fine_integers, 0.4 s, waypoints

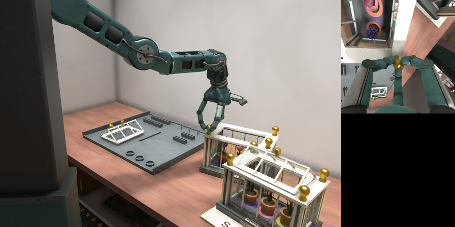R 277 -510 184, -16 23 -96, -55 78 28, 19, tips 0 -18 152, 16 9 152, -15 9 153. Base. Camera -650 -270 573, 94 -10 -34, -10 -100 2
27660,-51001,18418,9123,-28866,-4183,1909,0,-1813,15223,1555,898,15159,-1510,872,15272,0,0,0

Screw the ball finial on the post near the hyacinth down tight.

27589,-51023,18585,9967,-28513,-4171,1790,0,-1909,15222,1661,902,15167,-1623,879,15277,-20,0,5
